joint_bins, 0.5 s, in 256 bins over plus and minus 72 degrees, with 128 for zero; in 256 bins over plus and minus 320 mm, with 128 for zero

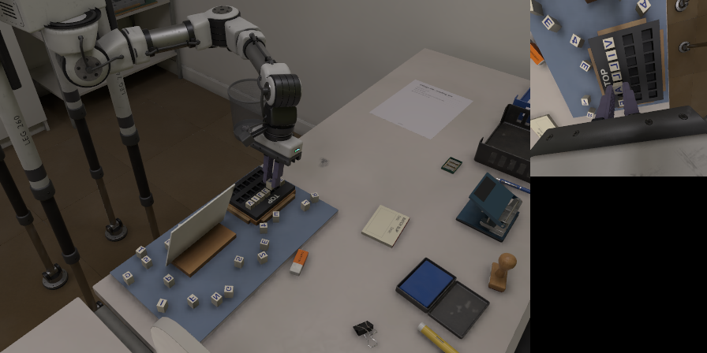R joints -67 93 89 103 -100 -85 59, 722 100 822, -1 -14 -99, -100 9 -1, 15. Torso joints 542. Camera 1153 -535 1494, -44 62 -65, 81 58 1

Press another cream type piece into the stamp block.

128 126 130 128 131 130 128 0 128
